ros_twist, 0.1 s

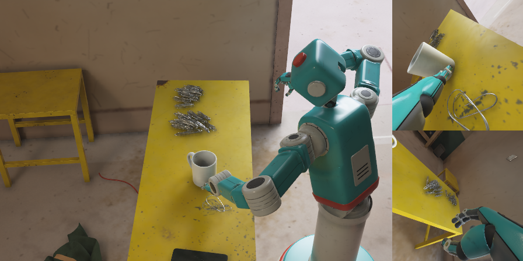R 369 -110 695, 20 6 -98, 94 26 21, 24, tips 10 14 82, 15 48 82, 5 48 83, -6 26 43, -14 26 39. L 266 293 542, -7 3 -100, -90 44 7, 19, tips 37 -69 49, 18 -95 64, 3 -101 67, -11 -96 64, -26 -80 58. Camera -598 1127 1857, 57 -50 -65, -67 -74 -2

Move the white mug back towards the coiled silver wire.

right_twist: {linear: {x: 0.000, y: 0.000, z: 0.000}, angular: {x: 0.00, y: 0.00, z: 0.00}}
right_gripper: {position: 0.024}
right_thumb: {thumb_x: 0.000, thumb_y: 0.000, thumb_z: 0.000}
right_index: {index_x: 0.000, index_y: 0.000, index_z: 0.000}
right_middle: {middle_x: 0.000, middle_y: 0.000, middle_z: 0.000}
right_ring: {ring_x: 0.000, ring_y: 0.000, ring_z: 0.000}
right_little: {little_x: 0.000, little_y: 0.000, little_z: 0.000}
left_twist: {linear: {x: 0.039, y: -0.012, z: 0.001}, angular: {x: -0.01, y: 0.01, z: -0.04}}
left_gripper: {position: 0.019}
left_thumb: {thumb_x: 0.000, thumb_y: 0.000, thumb_z: 0.000}
left_index: {index_x: 0.000, index_y: 0.000, index_z: 0.000}
left_middle: {middle_x: 0.000, middle_y: 0.000, middle_z: 0.000}
left_ring: {ring_x: 0.000, ring_y: 0.000, ring_z: 0.000}
left_little: {little_x: 0.000, little_y: 0.000, little_z: 0.000}
